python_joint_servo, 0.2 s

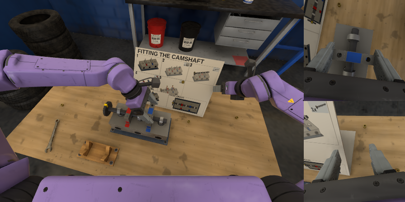R joints 130 93 54 135 42 79 25, 481 -331 177, 61 0 -79, 0 -100 0, 60. L joints 123 39 65 124 112 57 -52, 361 1 178, -12 -48 -87, -97 23 0, 79. Torso joints 746. Base. Head 0 56. Camera 121 0 610, 56 0 -83, 0 -100 0
right.servo_j([2.277, 1.617, 0.943, 2.358, 0.740, 1.387, 0.434])
right.gripper.move(0.060)
left.servo_j([2.142, 0.686, 1.129, 2.156, 1.961, 0.993, -0.900])
left.gripper.move(0.079)
torso.move(0.746)
base.move(0.000, 0.000, 0.000)
head.move(0.000, 0.978)

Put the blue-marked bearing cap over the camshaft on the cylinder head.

left.servo_j([2.129, 0.682, 1.119, 2.155, 1.951, 0.978, -0.898])
left.gripper.move(0.069)
